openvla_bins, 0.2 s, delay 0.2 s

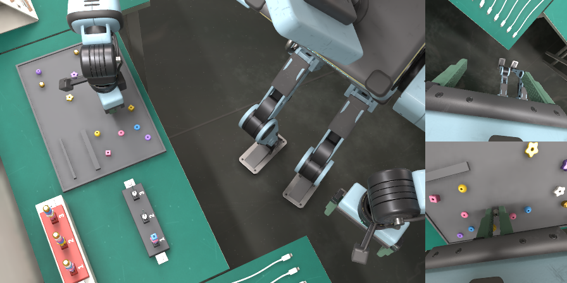R -249 -88 1403, -4 39 92, -42 -84 34, 13. L 269 165 1077, -4 39 92, -77 -60 22, 110. Base. Camera 2099, 4 -39 -92

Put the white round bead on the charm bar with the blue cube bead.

139 149 104 128 128 128 25 128 128 128 128 128 128 255 128 128 128
